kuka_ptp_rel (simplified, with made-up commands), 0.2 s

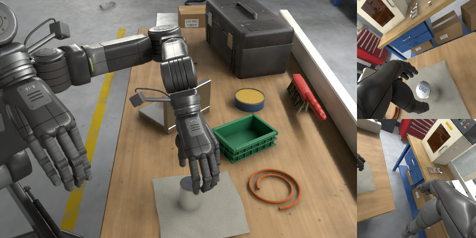R joints 136 14 -82 100 -90 97 -94, 436 30 1098, 0 0 -100, 100 0 0, 96, tips 15 -12 123, 21 106 124, 4 106 125, -13 107 122, -28 104 102. L joints 104 73 -81 116 84 -65 20, 492 284 918, 0 0 -100, -91 42 0, 75, tips 15 -1 125, 22 -92 126, 4 -92 126, -13 -92 122, -27 -90 109. Torso joints 175. Camera 886 -175 1503, -56 59 -58, 73 68 0

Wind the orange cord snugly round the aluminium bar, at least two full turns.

L: PTP_REL {A1 0.19, A2 -0.07, A3 0.23, A4 -0.04, A5 0.22, A6 -0.35, A7 0.00}
L: GRIP(75.2)
